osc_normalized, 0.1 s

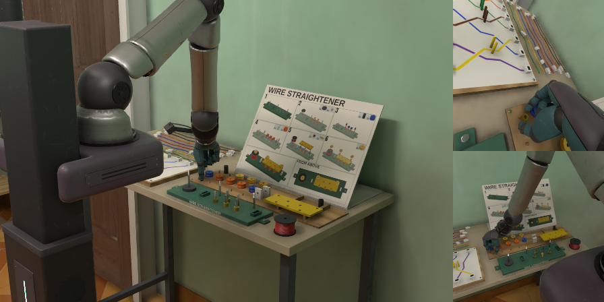R 530 218 15, 0 0 -100, 70 72 0, 10, tips 15 29 125, 15 65 126, 6 44 75, -10 40 66, -21 40 60. Base. Camera -634 -1068 632, 67 68 -30, 71 -70 0

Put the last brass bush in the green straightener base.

[0.000, 0.000, 0.000, 0.000, 0.000, 0.000, 0.97, 0.000, 0.008, 0.000, 0.006, -0.010, 0.001, 0.000, 0.000, 0.000, 0.000, 0.000, 0.000, 0.000, 0.000, 0.000, 0.000, 0.000, 0.000]
